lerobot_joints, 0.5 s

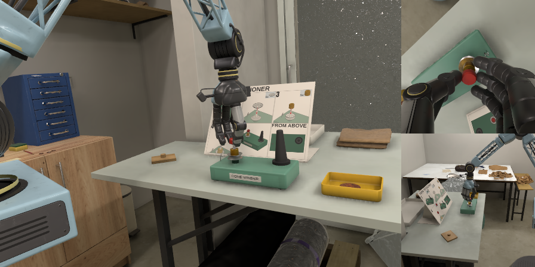R joints 26 32 34 106 -24 49 -43, 699 -1 130, 1 0 -100, 46 89 0, 23, tips 0 -22 175, 30 17 176, 0 24 178, -30 17 176. Torso joints 497. Camera 43 -577 321, 66 73 -19, 72 -68 -10
{"j1.pos": 26.0, "j2.pos": 32.5, "j3.pos": 33.9, "j4.pos": 105.6, "j5.pos": -23.7, "j6.pos": 48.7, "j7.pos": -43.2, "grip.pos": 15, "thumb_x.pos": 0.0, "thumb_y.pos": -22.2, "thumb_z.pos": 174.8, "index_x.pos": 30.3, "index_y.pos": 17.1, "index_z.pos": 176.3, "middle_x.pos": 0.0, "middle_y.pos": 24.0, "middle_z.pos": 177.7, "ring_x.pos": -30.3, "ring_y.pos": 17.1, "ring_z.pos": 176.2, "t1.pos": 497.3}

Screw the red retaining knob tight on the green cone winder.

{"j1.pos": 16.6, "j2.pos": 29.9, "j3.pos": 21.6, "j4.pos": 105.6, "j5.pos": -14.8, "j6.pos": 47.1, "j7.pos": 3.2, "grip.pos": 5, "thumb_x.pos": 0.0, "thumb_y.pos": -12.0, "thumb_z.pos": 171.6, "index_x.pos": 30.3, "index_y.pos": 14.5, "index_z.pos": 176.1, "middle_x.pos": 0.0, "middle_y.pos": 13.8, "middle_z.pos": 175.2, "ring_x.pos": -30.3, "ring_y.pos": 14.5, "ring_z.pos": 176.1, "t1.pos": 497.4}
